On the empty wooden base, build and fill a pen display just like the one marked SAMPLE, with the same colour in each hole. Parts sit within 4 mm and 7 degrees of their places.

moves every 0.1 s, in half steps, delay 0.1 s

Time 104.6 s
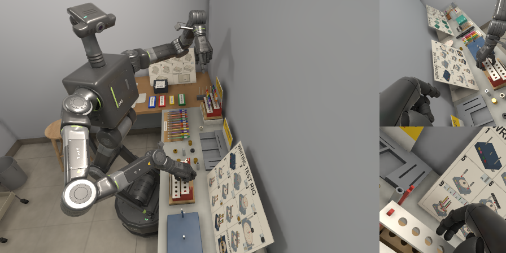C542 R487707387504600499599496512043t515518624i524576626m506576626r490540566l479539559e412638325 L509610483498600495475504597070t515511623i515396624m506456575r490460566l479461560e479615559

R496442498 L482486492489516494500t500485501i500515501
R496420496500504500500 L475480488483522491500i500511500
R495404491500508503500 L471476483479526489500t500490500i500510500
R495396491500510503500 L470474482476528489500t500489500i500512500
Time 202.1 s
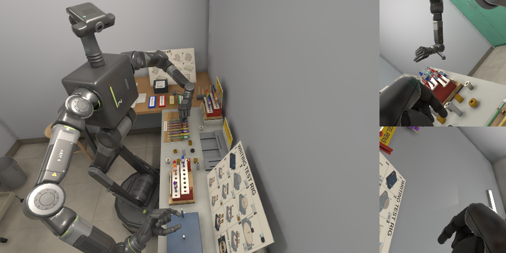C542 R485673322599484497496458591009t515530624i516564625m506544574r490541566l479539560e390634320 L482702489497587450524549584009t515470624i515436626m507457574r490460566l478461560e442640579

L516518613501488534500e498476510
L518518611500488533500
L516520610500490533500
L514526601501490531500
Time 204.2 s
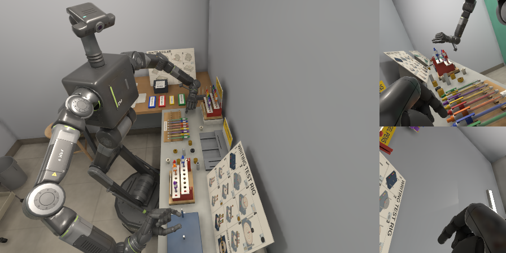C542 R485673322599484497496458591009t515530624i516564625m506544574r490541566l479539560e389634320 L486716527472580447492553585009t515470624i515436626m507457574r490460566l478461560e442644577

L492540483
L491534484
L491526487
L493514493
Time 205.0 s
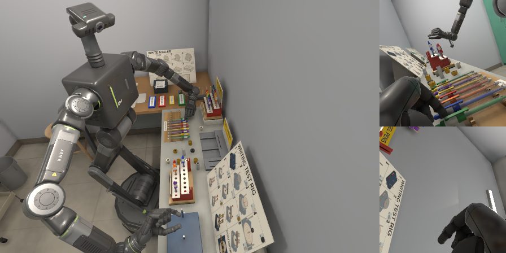C542 R485673322599484497496458591009t515530624i516564625m506544574r490541566l479539560e389634320 L483726522470580447492553585009t515470624i515436626m507457574r490460566l478461560e442652573

L504498502t500498500i501504500
Lt500496500i501506500
Li501506500
Lt499496500i500506500
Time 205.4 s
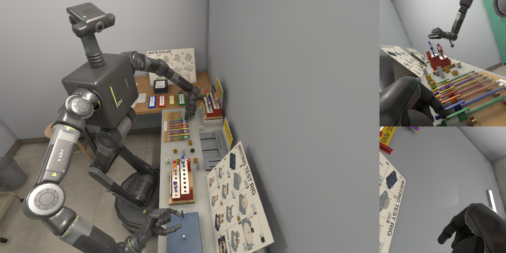C542 R485673322599484497496458591009t515530624i516564625m506544574r490541566l479539560e389634320 L483726523470580447492553585005t515468624i516439626m507457574r490460566l478461560e442652573

Lt499500500i500502499
Li500502499r500500499l501500499
Lt500499499m500499499
hold
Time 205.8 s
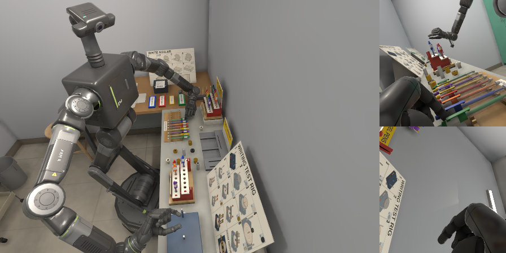C542 R485673322599484497496458591009t515530624i516564625m506544574r490541566l479539560e389634320 L483726523470580447492553585004t515468625i516442626m507457574r490460566l479461560e442652573

L500498500r500500499l500500499
L500492500504502499500
L499488499507506499500
L497484497510508499500
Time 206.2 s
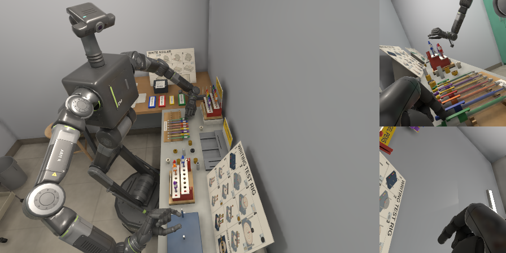C542 R485673322599484497496458591009t515530624i516564625m506544574r490541566l479539560e389634320 L483725522470580448492552585004t515468624i516442626m507456573r490460565l479461558e442651573

L497482497510508499500
L499480499511508498500t501499500
L496480498511508498500
L496478496513508499500
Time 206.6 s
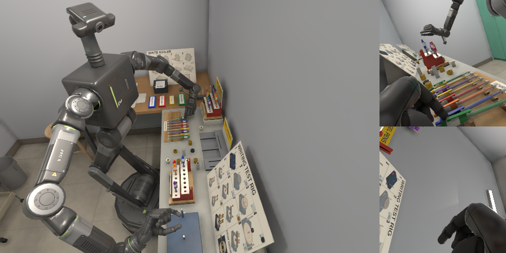C542 R485673322599484497496458591009t515530624i516564625m506544574r490541566l479539560e389634320 L483722522468584456498545589004t515468624i516442626m507456573r490460564l479461558e443647576

L494476497516508499500
L496478498514506501500
L496484498510504499500
L497492497
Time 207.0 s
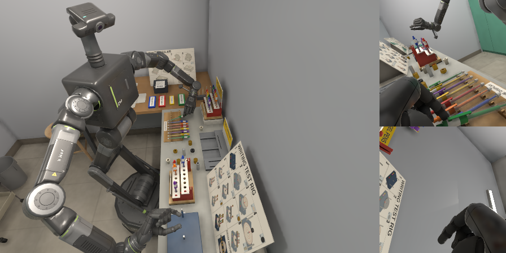C542 R485673322599484497496458591009t515530624i516564625m506544574r490541566l479539560e389634320 L482718522466588467503536593004t516468624i516442626m507456573r490460564l479461558e443641578

L499496499
L500498500501500501500
Lt500498500
hold
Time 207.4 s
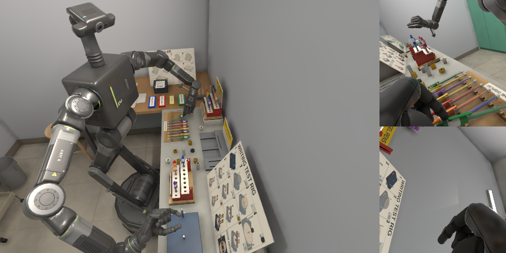C542 R485673322599484497496458591009t515530624i516564625m506544574r490541566l479539560e389634320 L481717522466589469504534594004t516468624i516442626m507456573r490460564l479461558e443640579

L501496501t500496499i500502499
L501480501t500492498i501507498m500500498r500500498l500500499
L500458500t501488496i502511496m500500497r500500497l500500497
L503436497m500500497
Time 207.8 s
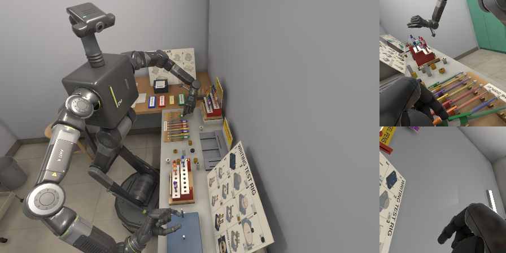C542 R485673322599484497496458591009t515530624i516564625m506544574r490541566l479539560e389634320 L481715522466589470504533594003t515467624i516442625m507456572r490460564l479461558e443639579

L508422490498500504500m500500497r500500497l501499498
L519410480498500510500m500500497r500500497l501499498
L528402469498500515500m500500497l501499498
L533396465499500517500m500500497r500499497l500500498
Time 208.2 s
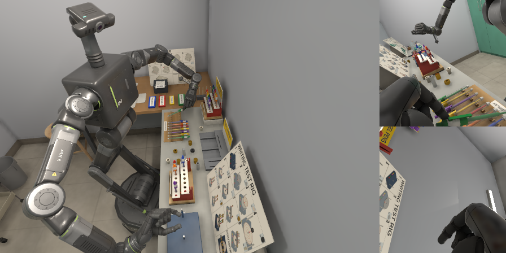C542 R485673322599484497496458591009t515530624i516564625m506544574r490541566l479539560e389634320 L483700520464588469503534594002t515466624i516443625m507456568r490460560l479460555e443631582

L532398460499498517500
L530402456498498515500m500500497l500499498
L528404445498498513500
L520420427500500506500m500499498r500499499
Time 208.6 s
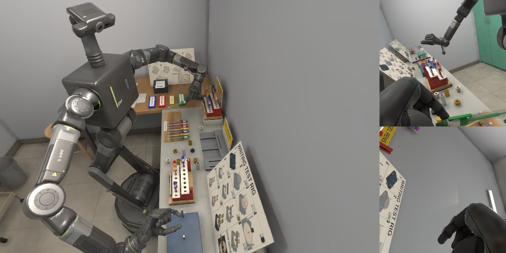C542 R485673322599484497496458591009t515530624i516564625m506544574r490541566l479539560e389634320 L489679512454583468498535594002t515466624i516443625m507456565r490459557l479459552e447631580

L513438410500500497500e535518476
L503464397501500489500e535520473
L495482391501498483500r499499499l500499499
L488494386501498480500
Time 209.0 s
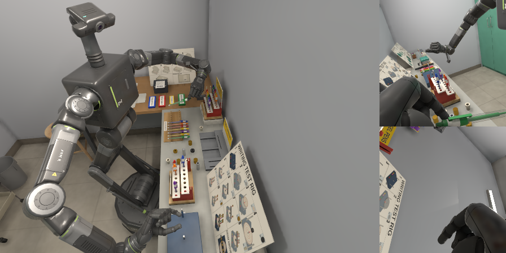C542 R485673322599484497496458591009t515530624i516564625m506544574r490541566l479539560e389634320 L492666494455584469499534594002t515466624i516443625m507455563r490458557l479459551e454635575

L487498388500498479500
L488500386500500479500
L488500386501500477500
L488500386501498477500e551524440
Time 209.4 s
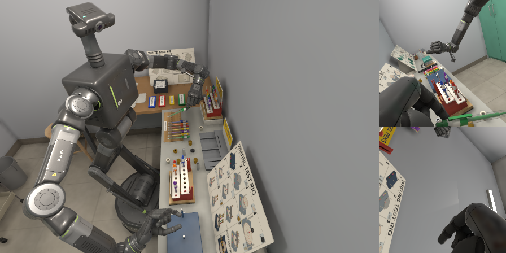C542 R485673322599484497496458591009t515530624i516564625m506544574r490541566l479539560e390634320 L491665470467590470503533594002t515466624i516443625m507455563r490458556l478458551e463642566

L487502388500498476500
L487502388500498476500
L487500388501500477500
L490500388501500477500
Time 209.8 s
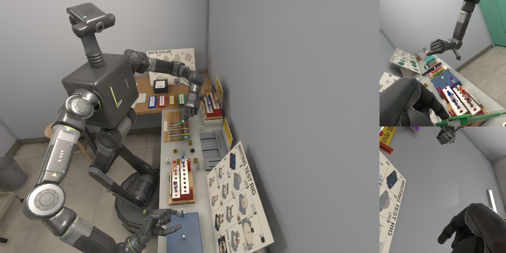C542 R485673322599484497496458591009t515530624i516564625m506544574r490541566l479539560e389634320 L489666446482594471508530595002t515466624i516443625m507455563r490458556l478458551e474647552

L490502388500498476500
L487502388500498476500
L487502388501500477500
L485504389501500475500
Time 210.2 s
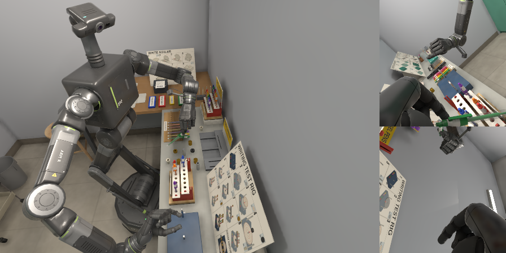C542 R485673322599484497496458591009t515530624i516564625m506544574r490541566l479539560e389634320 L487666422497596473512528595002t515466624i516443625m507455563r490458556l478458551e483650531

L482506392501498469500
L479508408502498463500
L475510428502500460500
L474512453502500460500
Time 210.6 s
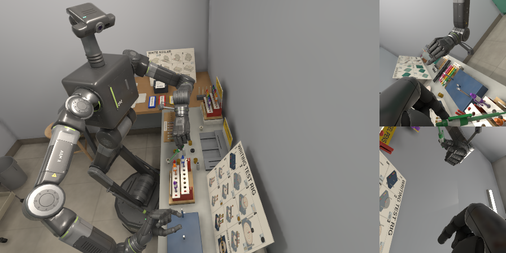C542 R485673322599484497496458591009t515530624i516564625m506544574r490541566l479539560e389634320 L485667399517595474517523596002t515466624i516443625m507455563r490458556l478458551e487650509

L470512470502500460500
L471514480502500460500
L470514482503500459500
L473514482503500459500
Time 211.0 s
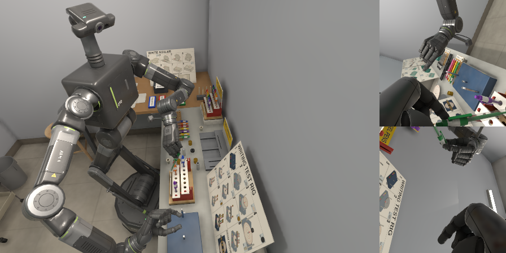C542 R485673322599484497496458591009t515530624i516564625m506544574r490541566l479539560e389634320 L480670391543587476523515596002t515466624i516443625m507455563r490458556l478458551e486651498

L473512482502500460500
L474516483502500460500
L477520486502500466500
L485528492502500479500t502489497r500499500
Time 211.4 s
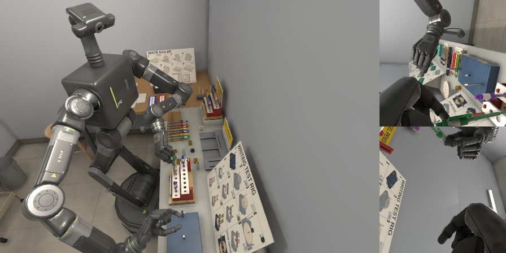C542 R485673322599484497496458591009t515530624i516564625m506544574r490541566l479539560e389634320 L476673387566572478526505596002t515466624i516443625m507455563r490458556l478458551e483654490

L493532498502502490500
L499522501
hold
hold
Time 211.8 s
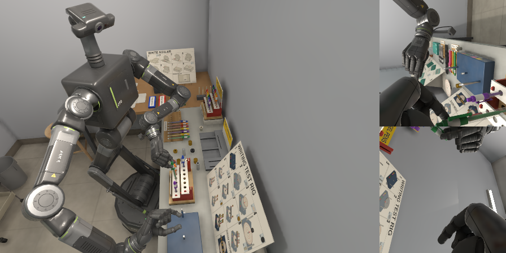C542 R485673322599484497496458591009t515530624i516564625m506544574r490541566l479539560e389634320 L474678386573565479527501596002t516466624i516443625m507455563r490457556l478458551e481656488

hold
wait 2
L498496504
hold
hold
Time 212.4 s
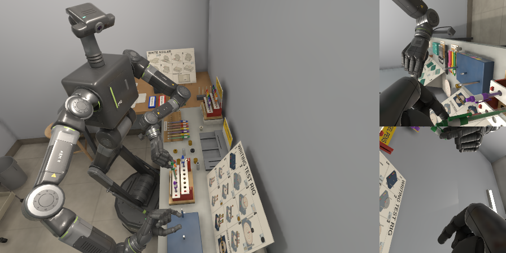C542 R485673322599484497496458591009t515530624i516564625m506544574r490541566l479539560e389634320 L474678386573565479527501596002t516466624i516443625m507455563r490457556l478458551e481657488

hold
L503502503498498504500e501496499
L504508502498498507500
L503512503
L500512503500500503500
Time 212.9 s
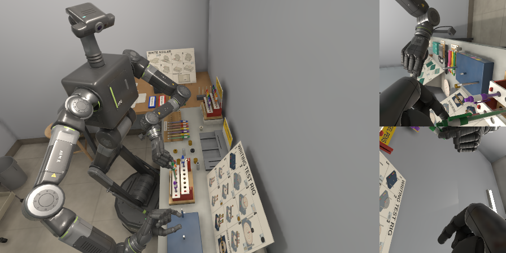C542 R485673322599484497496458591009t515530624i516564625m506544574r490541566l479539560e389634320 L475679386571567479526503597002t516466624i516443625m507455563r490457556l478458551e481656489

L500512503
L500512503
L500514503
L500512503
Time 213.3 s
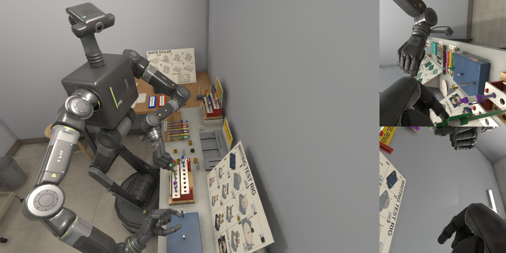C542 R485673322599484497496458591009t515530624i516564625m506544574r490541566l479539560e389634320 L474682386571567479526503596002t516466624i516443625m507455563r490457556l478458551e480658490

L500508503
hold
hold
hold
L499516501
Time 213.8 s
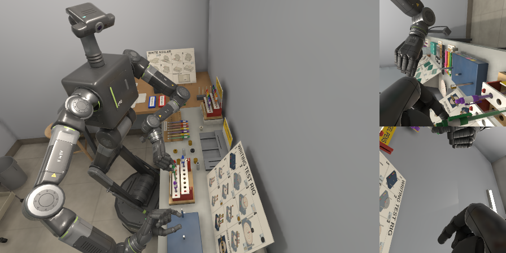C542 R485673322599484497496458591009t515530624i516564625m506544574r490541566l479539560e389634320 L475684386571567479526503597002t516466624i516443625m507455563r490457556l478458551e480658490

L499534501
L500542503
L500540503
L500534503
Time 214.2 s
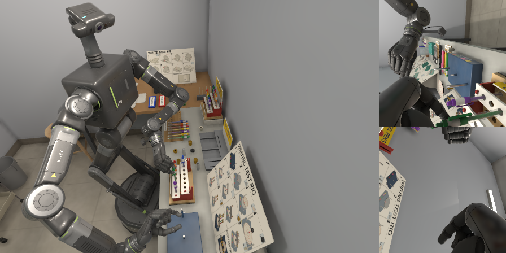C542 R485673322599484497496458591009t515530624i516564625m506544574r490541566l479539560e389634320 L475690386571567479526503597002t516466624i516443625m507455563r490457556l478458551e478661491

L499526501
L499520501
L499514501
L500508503
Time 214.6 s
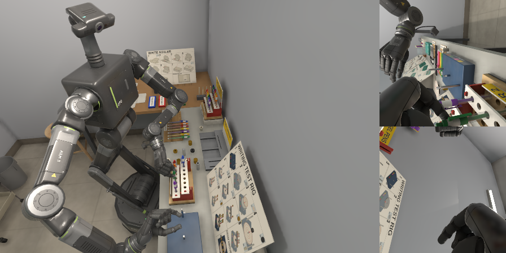C542 R485673322599484497496458591009t515530624i516564625m506544574r490541566l479539560e389634320 L474696386571567479526503597002t516466624i516443625m507455563r490457556l478458551e476664492

L500502503
hold
hold
Lt501494499i500505499
Lt499500500i500501500
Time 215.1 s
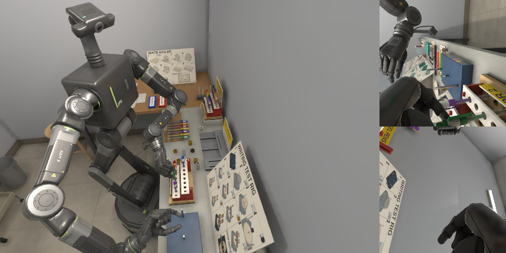C542 R485673322599484497496458591009t515530624i516564625m506544574r490541566l479539560e389634320 L474698386571567479526503597002t516466624i516443625m507455563r490457556l478458551e475664493

Lt500501500i500499500
Lt500502500i500499500
Lt501502500i500498500
Lt501503500i500497500
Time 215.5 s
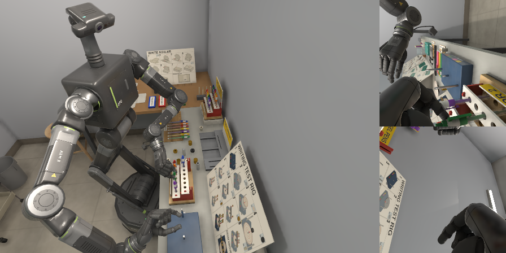C542 R485673322599484497496458591009t515530624i516564625m506544574r490541566l479539560e389634320 L474698386571567479526503597005t515468624i516441626m507455563r490457556l478458551e475665493

Lm500500501
Lt500501500i500497500m500499503r500500503l500501501
Li499498500m500501506r500502506l501502505
Lm500504506r500504505l501502507
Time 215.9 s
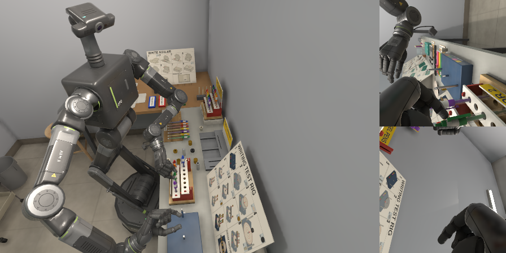C542 R485673322599484497496458591009t515530624i516564625m506544574r490541566l479539560e389634320 L474698386571567479526503597009t516470624i516438626m507454564r490457557l478458551e475665493

Lm499502506r500502505
Lm499500505r500501504l500500503
Lr500499503l500500502
Lr500500502
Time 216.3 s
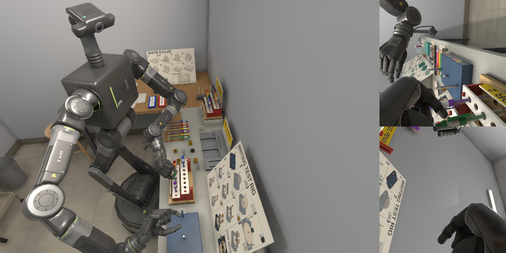C542 R485673322599484497496458591009t515530624i516564625m506544574r490541566l479539560e389634320 L474698386571567479526503597008t516470624i515437626m506457572r490460564l479460558e475665493

Lm500500501l500501501
L500488503r500500501
L500468503
L501444504498500504500e522474494
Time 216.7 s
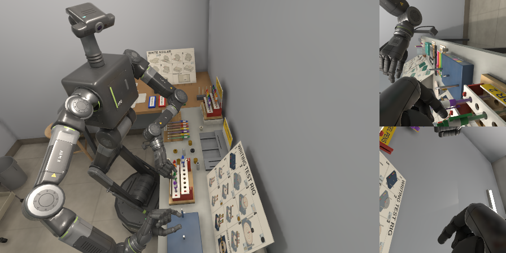C542 R485673322599484497496458591009t515530624i516564625m506544574r490541566l479539560e389634320 L474696386571567479526503597009t516470624i515437626m506457574r490460566l478461559e476664493

L502422511495500513500e528464501
L506408522493500522500e532462514
L507400529490500531500e534460526
L508398533488500535500
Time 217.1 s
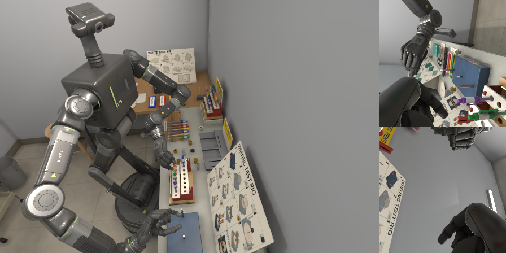C542 R485673322599484497496458591009t515530624i516564625m506544574r490541566l479539560e389634320 L475680388563574476525510596009t515470624i515437626m506457574r490460566l478461559e481658494

L507396534488502538500
L507396537488502538500
L507398540488500538500
L510410553490500536500
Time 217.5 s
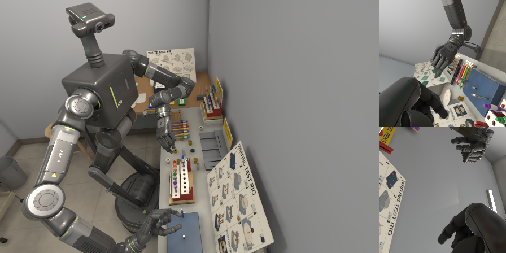C542 R485673322599484497496458591009t515530624i516564625m506544574r490541566l479539560e389634320 L475659395541585468522525594009t515470624i515437626m506457574r490460566l478461559e487650502

L512422573490502536500
L513442591491502532500
L512464605493500525500
L512484614495500521500
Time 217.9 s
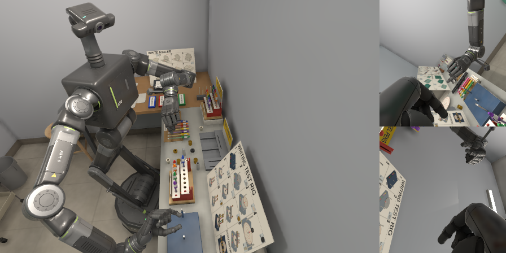C542 R485673322599484497496458591009t515530624i516564625m506544574r490541566l479539560e389634320 L477645410519590462515536592009t515470624i515437626m506457574r490460566l478461559e490644517

L512496614495500518500
L512502614495500518500
L513504615496500517500
L513504615496502517500
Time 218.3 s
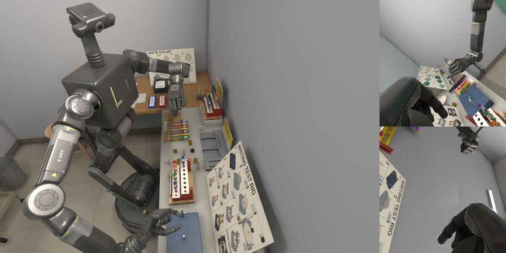C542 R485673322599484497496458591009t515530624i516564625m506544574r490541566l479539560e389634320 L479643434508590458510542590009t515470624i515437626m506457574r490460566l478461559e482643543

L512502617496502517500
L513504615496500517500
L515504614496500517500
L514504617496502517500
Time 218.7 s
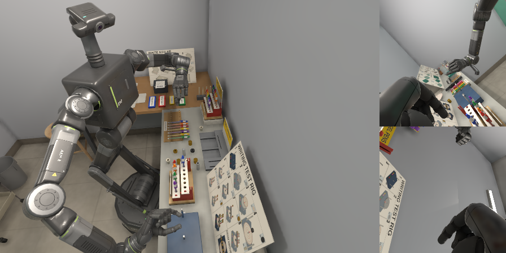C542 R485673322599484497496458591009t515530624i516564625m506544574r490541566l479539560e389634320 L480644457498589455505545589009t515470624i515437626m506457574r490460566l478461559e464637568

L514504617496502517500
L513506615496500517500
L513506615496500517500
L512508605498502515500
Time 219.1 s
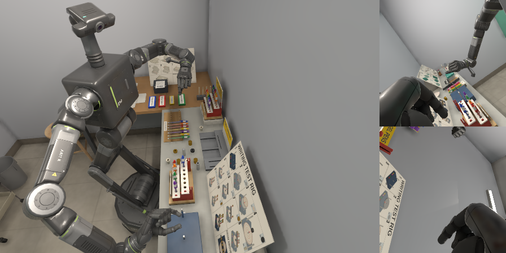C542 R485673322599484497496458591009t515530624i516564625m506544574r490541566l479539560e390634320 L482644481487586451500549587009t515470624i515437626m506457574r490460566l478461559e445621583

L513512588498502513500e469414507
L511516577497500511500e476466503
L512530576497500511500e478500506
L509556578499500511500e484520506
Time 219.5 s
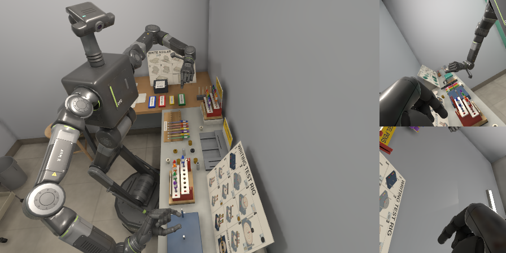C542 R485673322599484497496458591009t515530624i516564625m506544574r490541566l479539560e390634320 L484646499480583449496552586009t515470624i515437626m506457574r490460566l478461559e436602586

L507582570498502510500e498530504
L505600553500502508500e516536499
L504608534
L504612526501502504500
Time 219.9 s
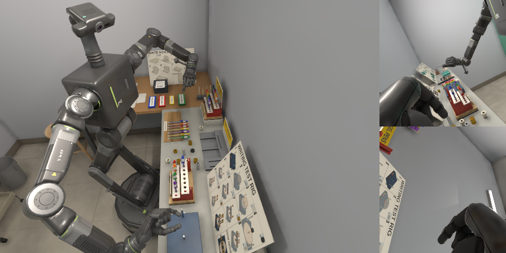C542 R485673322599484497496458591009t515530624i516564625m506544574r490541566l479539560e389634320 L485663511474581447493553585009t515470624i515437626m506457574r490460566l478461559e435607587

L503606521
L502590517501500501500
L501576516501500501500
L502578517500500503500
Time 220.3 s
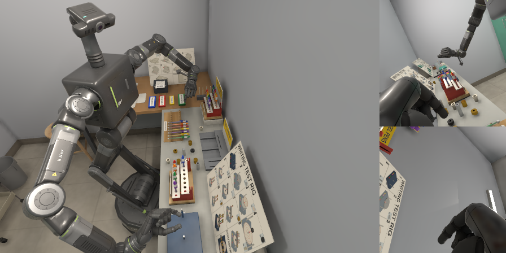C542 R485673322599484497496458591009t515530624i516564625m506544574r490541566l479539560e389634320 L485683515473581447493553585009t515470624i515437626m506457574r490460566l478461559e441616585

L502594520
L502602520
L503598519501500501500
L502586514e511568476
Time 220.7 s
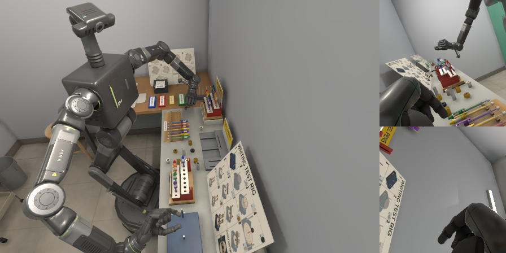C542 R485673322599484497496458591009t515530624i516564625m506544574r490541566l479539560e389634320 L486703519472580447492553584009t515470624i515437626m506457574r490460566l478461559e445627582

L501564507e501558480
L499538501500500500500e496538487
L500516500
L500504500
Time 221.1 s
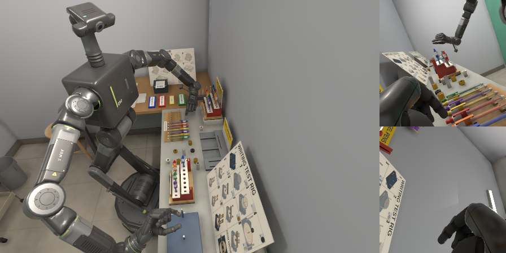C542 R485673322599484497496458591009t515530624i516564625m506544574r490541566l479539560e390634320 L486715521471579447491553584009t515470624i515437626m506457574r490460566l478461559e447639578

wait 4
L501500499
hold
hold
hold
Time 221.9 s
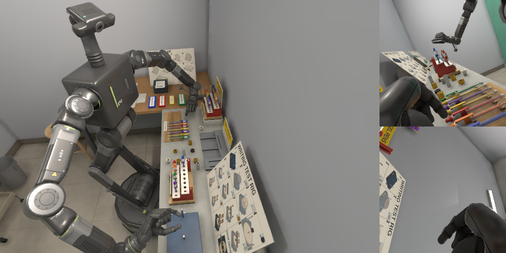C542 R485673322599484497496458591009t515530624i516564625m506544574r490541566l479539560e390634320 L486715520471580447492553584009t515470624i515437626m506457574r490460566l478461559e447639577

L499514496
L498530489e496532487
L494540484501500501500e494542484
L494538484e492538485
